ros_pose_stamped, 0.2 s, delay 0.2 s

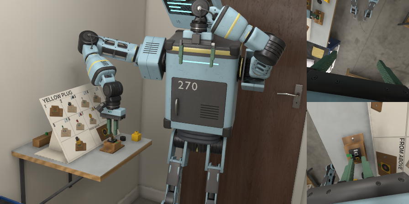R 271 -357 79, 0 1 -100, -15 -99 -1, 21. L 365 27 463, 0 0 -100, 0 100 0, 110. Base. Camera 1828 285 714, -92 -27 -27, -29 96 5
right_pose: {position: {x: 0.2711, y: -0.3575, z: 0.0793}, orientation: {x: -0.997, y: 0.077, z: 0.003, w: 0.004}}
right_gripper: {position: 0.0208}
left_pose: {position: {x: 0.3649, y: 0.0270, z: 0.4632}, orientation: {x: 0.000, y: 1.000, z: -0.002, w: 0.002}}
left_gripper: {position: 0.1100}
base: {forward: 0.0000, left: 0.0000, turn_left: 0.000}

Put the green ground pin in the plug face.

right_pose: {position: {x: 0.2919, y: -0.3873, z: 0.1707}, orientation: {x: -1.000, y: 0.027, z: 0.005, w: 0.006}}
left_pose: {position: {x: 0.3647, y: 0.0270, z: 0.4632}, orientation: {x: 0.000, y: 1.000, z: -0.002, w: 0.002}}
base: {forward: 0.0000, left: -0.0001, turn_left: 0.000}
